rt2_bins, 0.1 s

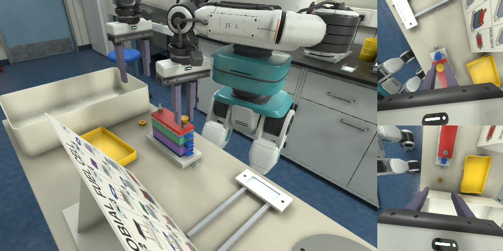R 411 -254 197, 0 0 -100, 97 -24 0, 75. L 470 -19 145, 0 0 -100, 89 -47 0, 26. Base. Camera 930 305 499, -69 -46 -56, -56 83 1

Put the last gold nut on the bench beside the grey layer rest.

0 128 128 128 128 128 128 106 128 129 128 128 128 169 228 128 128 128
